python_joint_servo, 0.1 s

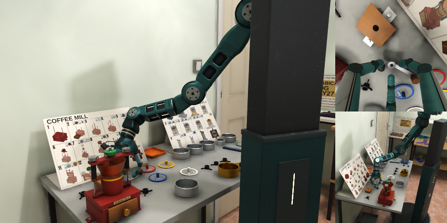R joints -60 29 45 42 -64 97, 256 438 35, -1 0 -100, 61 -79 0, 39, tips 0 -29 152, 24 14 152, -24 14 152. Torso joints 795. Base. Camera -766 576 481, 94 -29 -18, -30 -95 -2
arm.servo_j([-1.046, 0.515, 0.787, 0.729, -1.122, 1.692])
arm.gripper.move(0.039)
arm.move_thumb(0.000, -0.029, 0.152)
arm.move_index(0.024, 0.014, 0.152)
arm.move_middle(-0.024, 0.014, 0.152)
torso.move(0.795)
base.move(0.000, 0.000, 0.000)

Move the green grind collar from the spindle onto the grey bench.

arm.servo_j([-1.086, 0.441, 1.097, 0.660, -1.268, 1.900])
arm.gripper.move(0.046)
arm.move_thumb(0.000, -0.031, 0.152)
arm.move_index(0.027, 0.016, 0.153)
arm.move_middle(-0.027, 0.016, 0.152)
